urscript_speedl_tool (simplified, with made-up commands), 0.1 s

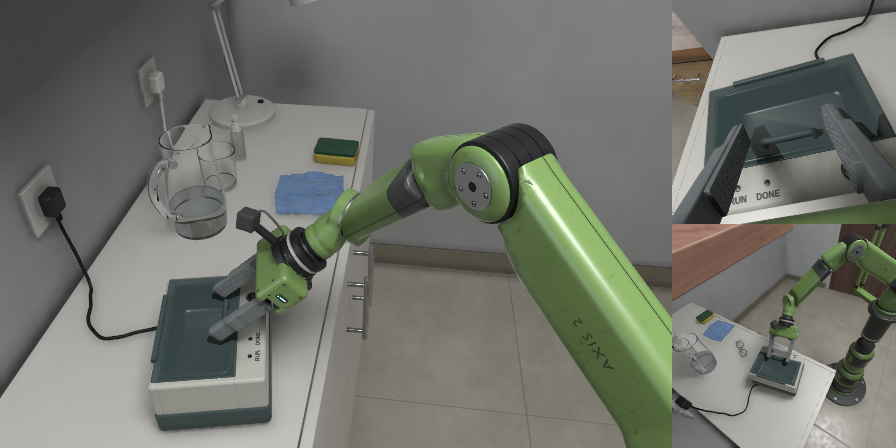R -162 596 573, -78 63 -7, -9 0 100, 70. Camera 725, 0 61 79, 100 0 0

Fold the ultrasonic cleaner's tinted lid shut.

speedl(in_tool([0.048, -0.005, -0.214, 0.00, 0.00, 0.00]), a=5)
rq_move(83)
